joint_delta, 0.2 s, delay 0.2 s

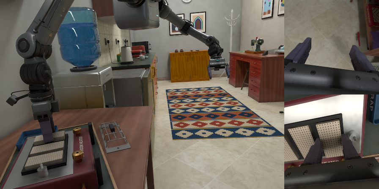R joints -12 96 -109 83 32 11 58, -110 -693 102, 0 0 -100, -60 80 0, 46. L joints 44 55 -78 98 -33 9 -143, 443 139 140, 14 -73 -67, -99 -17 -3, 94. Torso joints 529. Base. Camera 403 -1167 378, -33 91 -25, 94 32 -8

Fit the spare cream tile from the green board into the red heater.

R501486502487497498503495 B500500500
